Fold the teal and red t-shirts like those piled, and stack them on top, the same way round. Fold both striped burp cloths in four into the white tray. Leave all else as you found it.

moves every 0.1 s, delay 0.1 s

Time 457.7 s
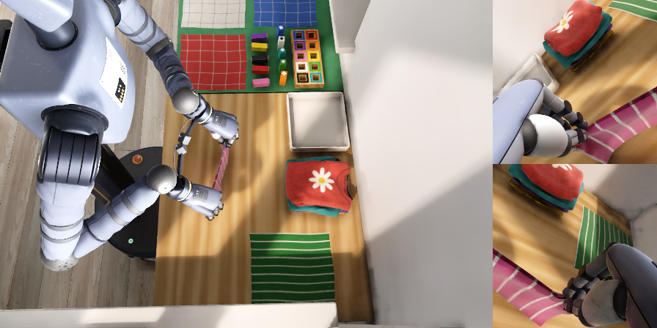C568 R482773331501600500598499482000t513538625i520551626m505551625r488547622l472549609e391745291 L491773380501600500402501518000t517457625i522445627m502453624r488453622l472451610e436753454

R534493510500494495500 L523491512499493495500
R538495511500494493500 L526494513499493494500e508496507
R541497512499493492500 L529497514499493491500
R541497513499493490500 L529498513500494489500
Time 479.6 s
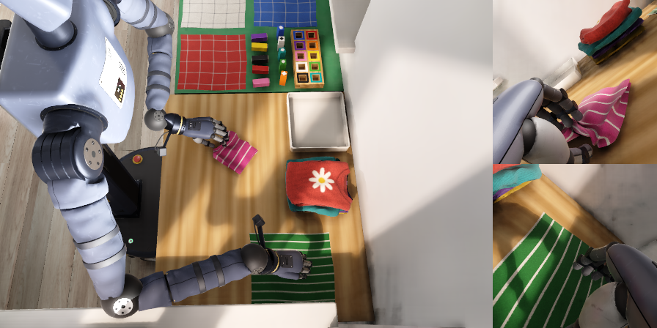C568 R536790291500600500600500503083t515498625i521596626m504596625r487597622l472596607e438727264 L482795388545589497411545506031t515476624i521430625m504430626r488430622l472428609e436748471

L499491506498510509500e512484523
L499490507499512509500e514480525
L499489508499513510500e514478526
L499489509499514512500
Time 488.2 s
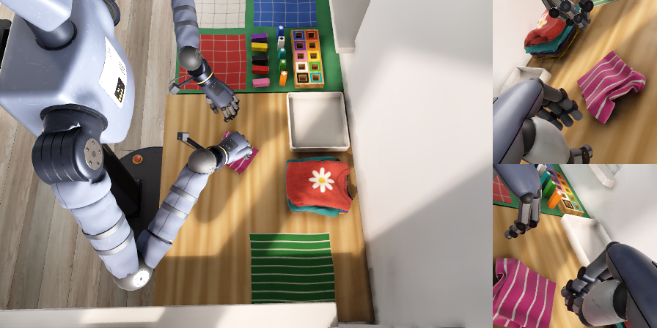C568 R498772372511599513569483570000t513543623i522550626m503552626r487552622l472554609e437741279 L486784410506600494422508563032t515477624i521430625m504429626r488429622l472427609e451711503

R497508493501515504500i500518500m501512499r501512499 L518500487497506504500
R498509494501515504500t501490500i499512499m501510499r500508499 L518500488497506504500
R498510495501515504500t501497500i498506498r500505500l501506500 L517500487498506504500
R499511497501516504500i499501499m500503500 L517499487498505504500
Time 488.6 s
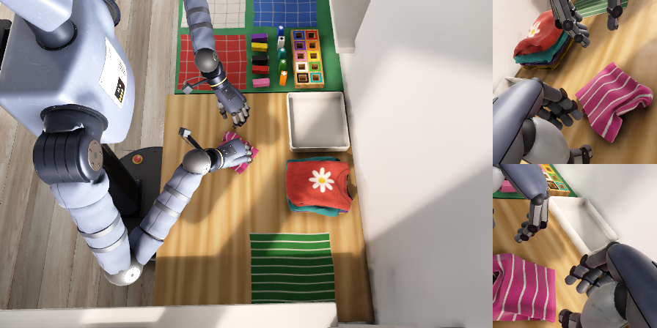C568 R497776369507599513583488554031t514523624i523571627m503568625r488568622l472569609e430745283 L494785405499599490428507569033t515477624i521429625m504429626r488428622l472427609e459708500

R499512498502516504500i499499499 L517500487498505503500e524488486
R500512499502516504500 L517501486498505503500e524489484
R501513500502516503500t501501501m501500500 L517503485498505503500e523491482
R501514501503516503500 L516506484498504503500e523492479
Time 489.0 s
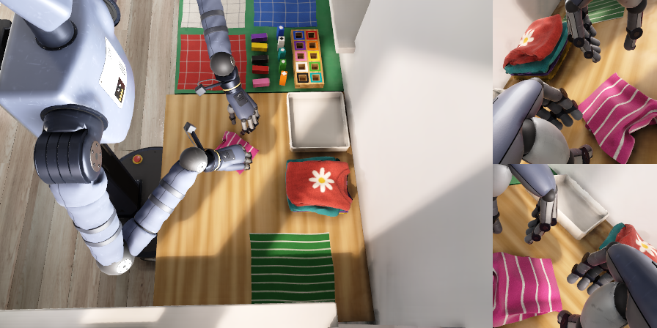C568 R496781368503599514594492532034t514522624i521571626m503571625r487571622l473573610e423750290 L501785399493599487433505574033t515477624i521429625m504429626r488428622l472427609e469704493

R501515502503517503500 L516508484499504503500e523491477
R502516502503516502500 L515510484499504503500
R502517503503515502500 L514512485499504502500
R502517503502512501500e491505517 L512514488499503502500
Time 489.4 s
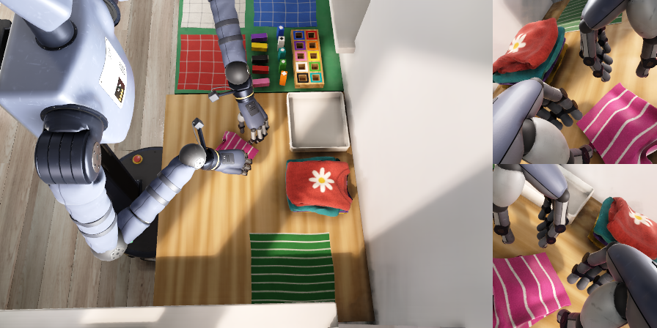C568 R497787369503598518600495508033t515523625i521571626m504571625r487571622l473573610e416753299 L508788392488598486438504578033t515477624i521429625m504429626r488428622l472427609e479700484

R502517503502509501500 L509515490499502501500
R502517502501505501500 L504515494
R501516501500502500500 L500515497
R501514502 L499514499500500500500
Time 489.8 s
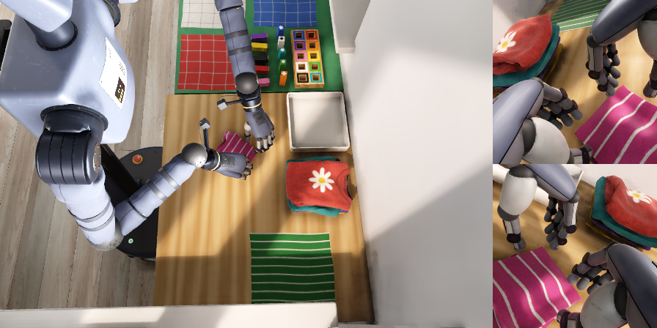C568 R498795370504598521600498494033t515523625i521571626m504571625r487571622l473573610e413755305 L512794388485598485441503581033t515477624i521429625m504429626r488428622l472427609e485700475

R500513502 L498514500
R500508501 L498510500
R500504500
hold
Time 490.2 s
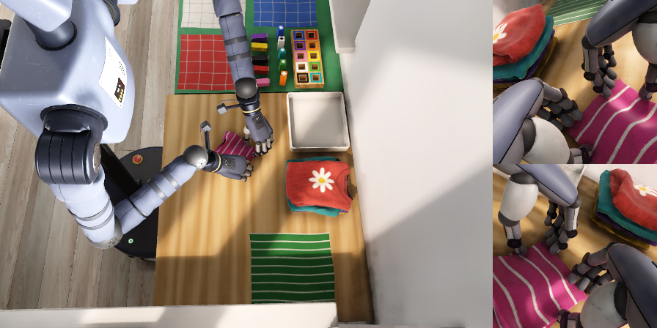C568 R499799370505598520600496494033t515523625i521571626m504570625r487571622l473573610e413755306 L511799387485598485441504581033t515477624i521429625m504429626r488428622l472427609e484704473

Lt500501500
R499503500t500505499i500495499m500499501r500496500l500498500 L500502500t500497500i500502500m500504500r500504500l501504500
Rt500506500i500493500m500497501r500494500l500496500 Lt500496500i500504500m500506500r500505500l501505500
Ri500494500r500494500 Li500504500r500505500l500505500
Rt500504500i500495500m500496501r500494500l500495500 Lt500496500i500504500m500506500r500505500l500505500
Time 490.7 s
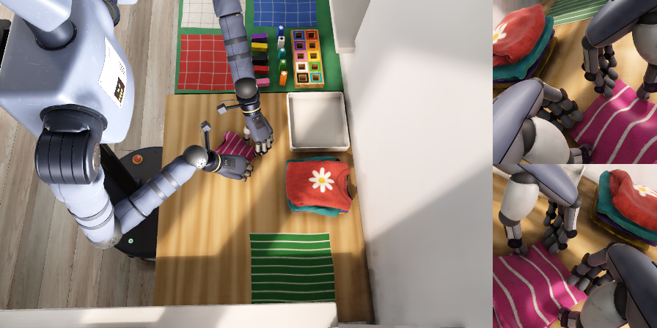C568 R499799370505598520600496494026t515526624i521567625m504569625r487568622l473571610e413755306 L511799387485598485441503581029t515475624i521431625m504433626r488432622l473430609e484704473

Rt500505500i500494500m500496501r500494500l500495500 Lt499496500i500504500m500506499r500505500l500505500
Rt500505500i500494500m500496501r500494500l500495500 Lt499496500i500504500m500506499r500505500l500505500
Rt500505500i500494500m500496501r500494500l500494500 Lt499496500i500504500m500506500r500505500l500505500
Rt500505500i500494500m499496501r500494500l500494500 Lt499495500i500504500r500505500l500505500
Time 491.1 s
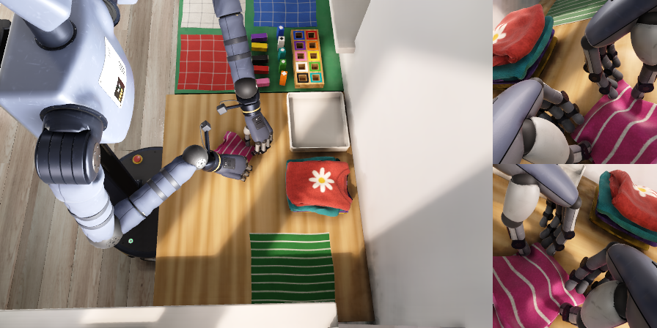C568 R499799370505598520600496494015t515532625i521560626m505565625r487560622l473565610e413755306 L511799387485598485441503581019t516472624i521436625m504439625r488438622l472437609e484704473

Rt500506500i500494500m499496501r500494500l500494500 Lt499495500i500504500m500505500r500506500l500505500
Rt500506499i500493499m500495500r500494499l500494500 Lt499495500i500505500m500506500r500506500l500505500
Rt500506500i500493499m500501500r500494499l500494500 Lt499495500i500505500m500506500r500506500l500505500
Rt499506500i500494499r500494500l500494500 Lt499494500i500505500m500506499r500506500l500506500
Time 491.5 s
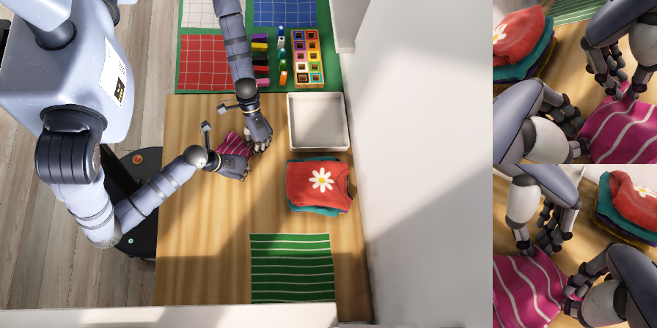C568 R499799371505598520600496494003t516537625i521553626m504560625r487553622l472557610e413755306 L511799387485598485441504581009t516467625i521441625m504445626r488445622l472443609e484704473

Rt499506500l500494499 Lt499493500i500505500m501507499r500506500l500506500
Rt499507499 Lt499493499i500506500m501507499
Rt501508497m500500501r501501499l500501500 Lt499497499i500507499
Rt502519492i498489496m500496499l500502500 Li500508498m500502499
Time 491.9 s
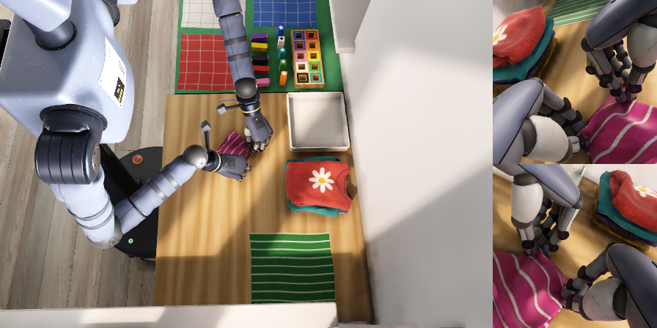C568 R499799371505598520600496494000t515541626i522550626m504561624r487548622l472550609e413755306 L511799387486598485441504581003t516465626i522445627m504449627r488452622l472450609e484704473

Rt504529485i497483492m500493497 Lt500482495i499509497m500506497
Rt505532483i497480491m500492497 Lt502470489i498513494m501508495
Rt506528485m500494498 Lt504460482i497519491m501511494
Rt507521488 Lm501512494
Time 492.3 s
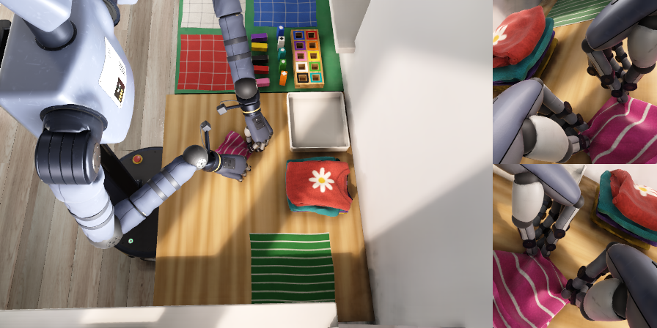C568 R499800371505598520600496494000t512553621i522547625m504558623r488549621l472552609e413755306 L511799387486598485441504581000t516464626i522447626m504450626r488453622l472451609e484704473

hold
hold
R500497499498500502500 L500503501499500502500
R500492500496500503500t506514492i499490495m501497499r499503501l500503501 L500502501498500504500
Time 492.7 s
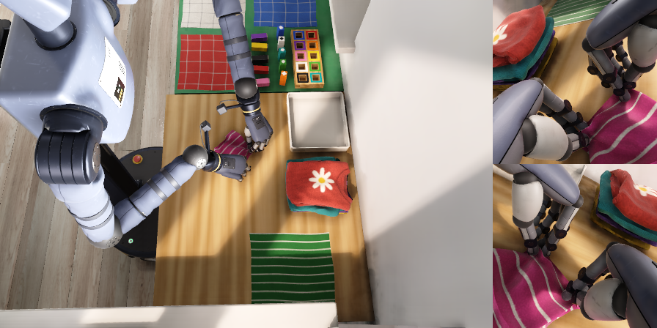C568 R499800371505598520600496494000t512553621i521546624m504559624r488549621l472552609e413755306 L511799387486598485441504581000t516463626i522446627m506450627r488453622l472451609e484704473

R500491501495500503500t504493501i500506501m500505501r500508500l499511501 L500501500497500505500
R499492503494500502500t503473504i501521502m500509501r500518501l500518501 L500501501497500505500
R499494505493499502500t503474504i498526501m500509500r500520500l501519499 L500500501497500505500
R498496506493498502500t503474504i500519502m500509501l501512499 L500500501498500504500
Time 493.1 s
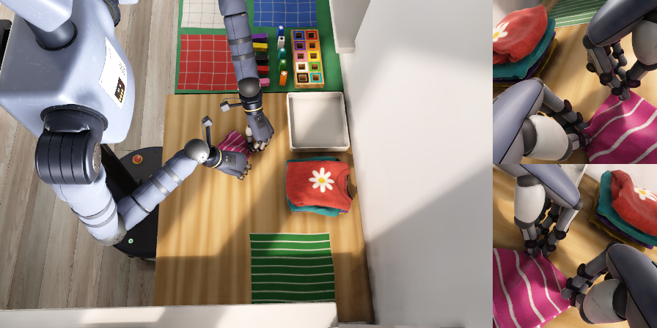C568 R498796371501599513600500494000t512547621i522551624m504564625r488559622l471563610e415756309 L511799387480596480441504580000t516462626i522446627m506450627r488453622l472451609e489697468

R499498504496499501500t500487501i499510500r500507499l501506499 L501500501499500503500
Rl500502500 L500500501
R500500500m500501500r500501500
hold
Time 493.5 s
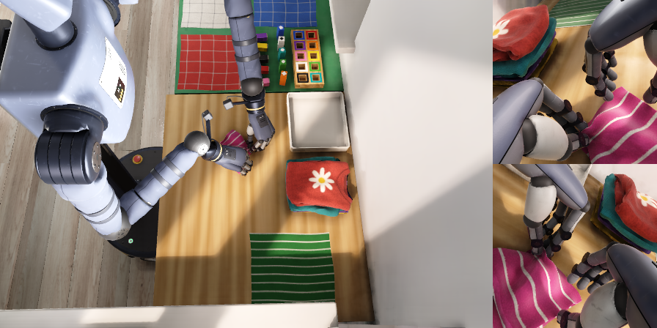C568 R498795372500600507600501495035t515521625i521572626m504572626r488573621l473575609e417757312 L511799387476595478441503580000t516462626i522446627m506450627r488453622l472451609e493691462

R500501500e503499498
R500505501499505500500e507500500
R501508503498509500500e510501503
R501509503e509500501
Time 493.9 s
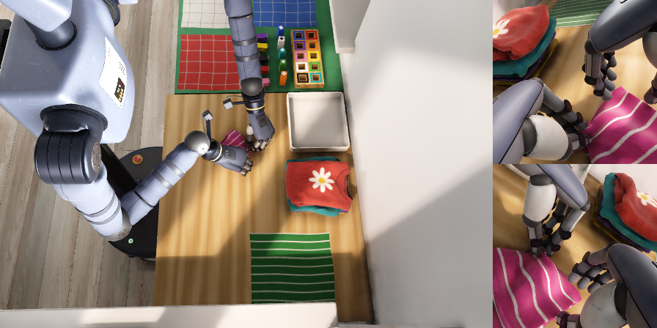C568 R498796372500600506600501492037t515521625i521573626m504573626r488573622l472575609e418757312 L511799387476595479441503580000t516462626i522446627m506450627r488453622l472451609e492692462

R501508501499502500500e507499496
R500507499e507499494
R499506499e506499494
Rm500501500e504499496
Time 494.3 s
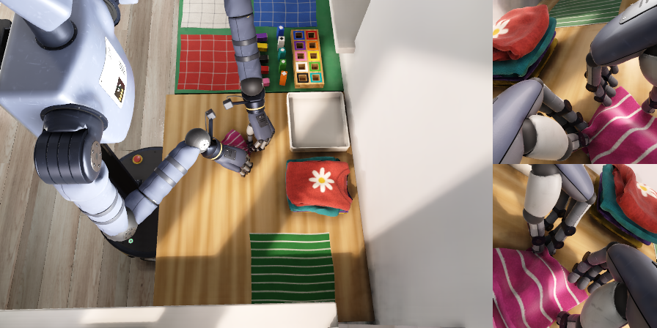C568 R498799373501600505599500487037t515520625i521573626m504572625r488573622l472575609e422756311 L511799387476595479441503580000t516462626i522446627m506450627r488453622l472451609e492692462

R499504500
Lt502470487i498517493m499510495
Lt501477491i498514495m498508496
Lt500476491
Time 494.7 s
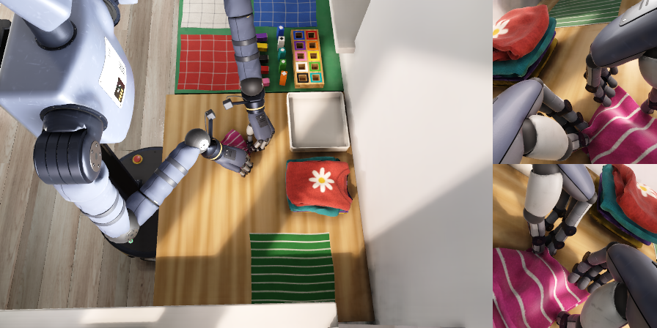C568 R498800373501600505599499487037t515520625i521573626m504572625r488573622l472575609e423756310 L511799387476595479441503580000t517462626i524447626m506450627r488453622l472451609e492692462

Ri499500500m500502501
Lm501508496
Rt500506500i500495500m500497501r500495500l500495500 Lt501479493i498512496m502507497
Rm500496501
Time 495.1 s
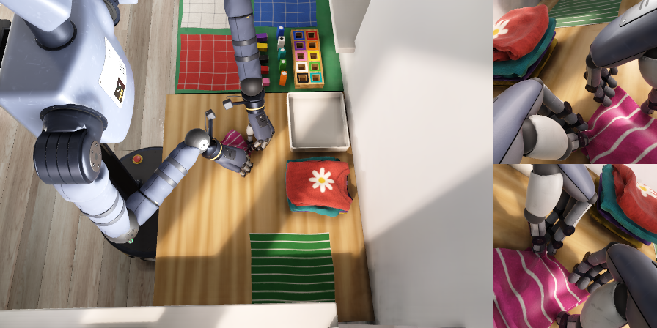C568 R498800373501600505599499487036t515521625i521573625m504572625r488573622l472575609e423756310 L511799387476595479441503580000t515462626i522447626m502451626r488453622l472451609e493692462

Rt500506500i500494500r500495500l500495500
Rt500505500i500494500m500495501r500495500l500495500
Rt500505500i500494500r500495500l500495500
Rt500505500i500494500m500495500r500495500l500495500
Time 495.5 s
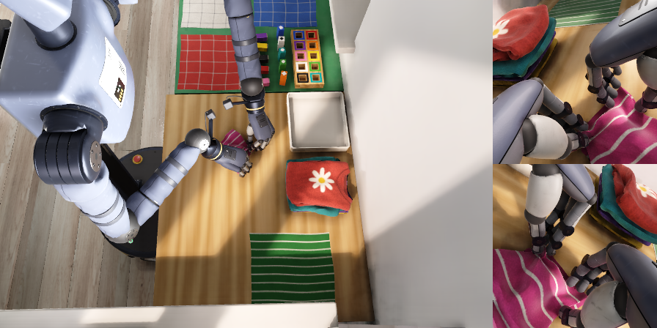C568 R498800373501600505599499487023t515528625i521566626m504567625r488566622l472568609e423756310 L511799387476595479441503580000t515462626i522447626m504451627r488453622l472451609e493691462

Rt500505500i500493500m500495500r500495500l500494500
Rt500505499i500493499m500495500r500495500l500495500
Rt500506499i500492499m500495500r500495500l500494500
Rt500505500i500493499m500495500r500495500l500494500
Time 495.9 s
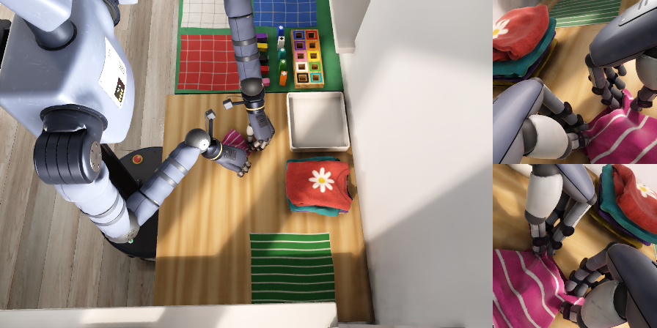C568 R498800373501600505599499487011t515534624i521560626m504561625r488560622l472561609e423756310 L511799387476595478441503580000t515462626i522447626m504451627r488453622l472451609e493691462

Ri500493499m500496500r500495500l501494500
R498504499t500504500i500493499m500496500r500495500l501494500 Lt502476491i498513495
Rt500506499i499493499m500495500r500495500l500494500 Lt502473489i497515494m501508495
Ri499493499r500495500l500495500 Lt502469487i497517493m501509495
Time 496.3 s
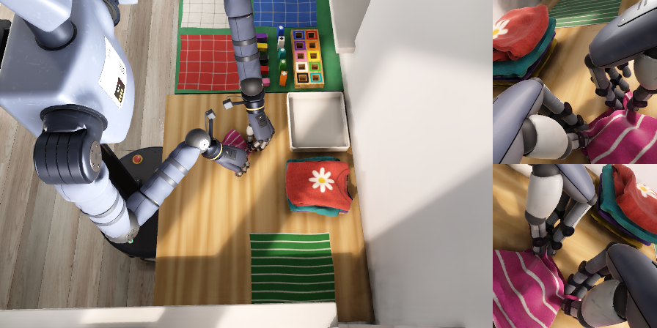C568 R498800373501600505599499487002t515538625i522555626m504556625r487553622l473553610e423756310 L511799387476595478441503580000t516462626i522448626m504451627r488453622l472451609e493692462

Rt500506500i499498499m500495500r500495500 Lt503466485i498519492m501510494
Rt500506500m500495500r500496500 Lt504463483i499521491m500511494
Rt500505498i500494498m500498499 Lt504461481m499512493
Rt501518493i499486495m500495497 Li498522490
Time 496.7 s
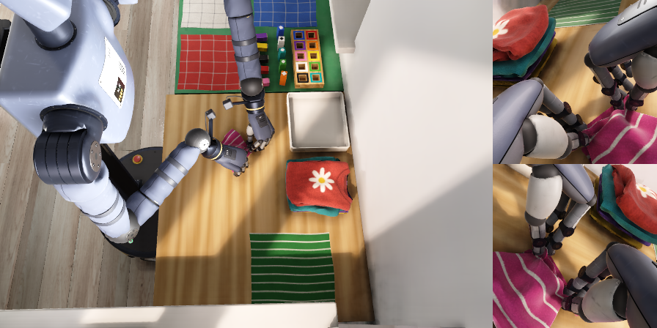C568 R498799373501600505599499487000t515539626i521553626m504553626r487548622l472549610e423756310 L511799387476595479441503580000t516462626i521447626m505451627r488453622l472451609e493692462

Rt503530486i498481492m501491496 Lt503462481
Rt504537482i497478490m501490495
Rt504536482
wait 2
R498499499502501500500 L500495501501501499500
R496493499505501500500 L499489502503502498500
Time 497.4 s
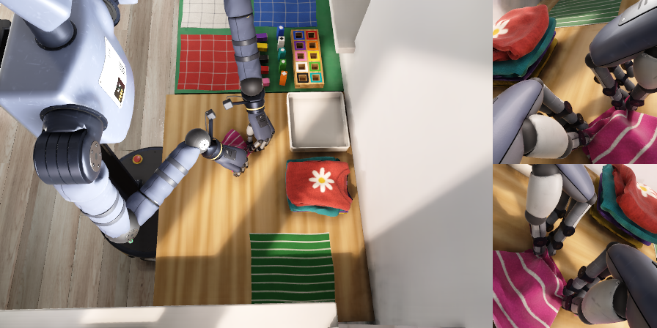C568 R498800373501600505599500487000t516539625i522552626m504552625r487547622l472549609e423756310 L511799387476595479441503580000t517461626i522447626m507450627r488453622l472451609e492692462

R496487500505500499500 L498485503503502498500t502465484i497520491m498511494
R496483502504500498500 L496483504502501498500t500473489i497516494m498509495
R494481503503500497500 L494480505501500497500t500480493i498513495m500507497
R493479504502499497500 L493478507500500497500
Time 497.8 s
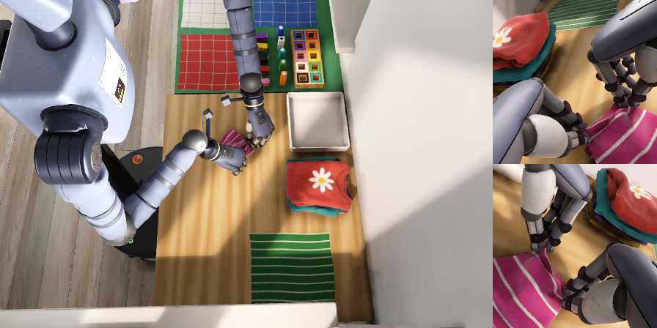C568 R497795373502599511599499486000t516539625i522552626m504551625r487547622l472549610e421756308 L510793389478596483442502582000t516460626i520445627m502452626r488453622l472451609e491689468

R491475505501498497500 L492474509499498496500
R491475505500497497500 L492473509499497495500
R494484503e501499497 L495483507t501478492i499515495
Re502499497 L499494502499499499500t501475490i499517494m501507496
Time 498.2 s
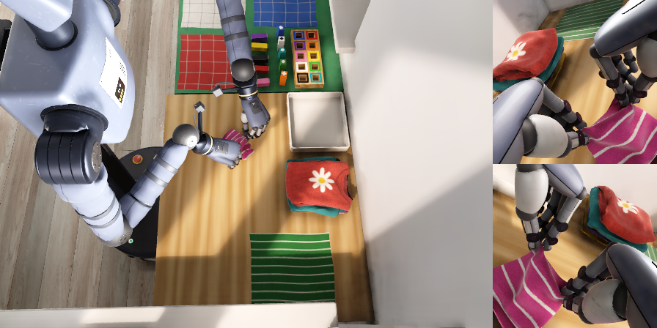C568 R494785375507599513599495489000t514542624i522552626m504546622r487547622l472549610e418756308 L507782392485597482441506580000t516461626i521445627m504452626r488453622l472451609e481693484

Lt501472488i498519492m501508495
Rm500497499 L501501500t502469486i497520492m500509495
Lt499476490i495514494m500507496
Lt499478492i492511496m500505497
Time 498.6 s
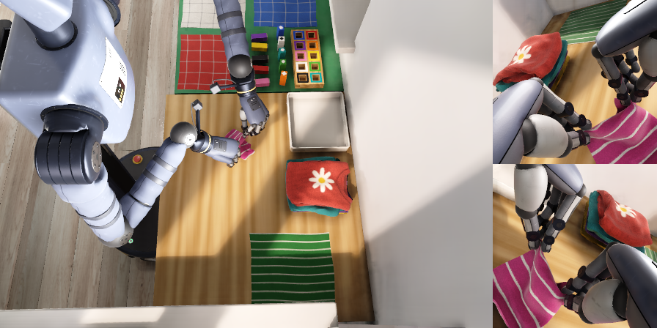C568 R493783375507599513599495489000t514542624i522552626m504546622r487547622l472549609e419755307 L507781392486597481440507580000t518461626i528449626m504453626r488453622l472451609e480693486

Lt500475490i493514494m502505497
Lt501473489i495518493m501506497
R500500499 Lt502470487i496520492m501507496
Lt502467484i495522490m501509495
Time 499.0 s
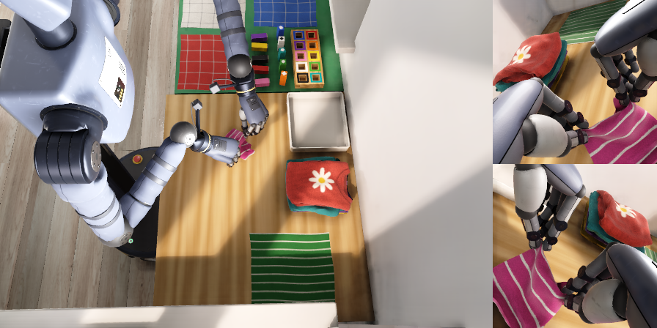C568 R493783376507599513599494489000t514542624i522552626m504546623r487547622l472549609e419756307 L507781393485597481440507580000t516459625i524445627m504453626r488453622l472451609e480693486

Lt503464482i496524490m501509495
hold
Lt500467484i498523490
Lt499475489i498518493m497506496
